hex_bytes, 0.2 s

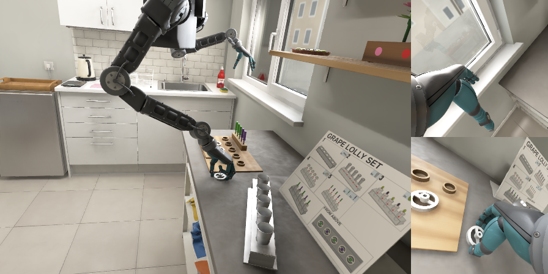R 112 538 922, 1 100 -1, 99 -1 -17, 49, tips 15 9 125, 24 76 126, 6 71 126, -10 40 66. L 262 170 1674, 0 100 0, -99 0 16, 96, tips 15 12 123, 21 -106 124, 4 -106 125, -13 -107 122. Base. Camera 553, 3 37 93, 100 -8 0

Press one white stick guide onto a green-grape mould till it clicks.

8008008008008008008138017E67FA8027D980180081C802800800800800800800800800800000800800800800800800800800800800800800800800800
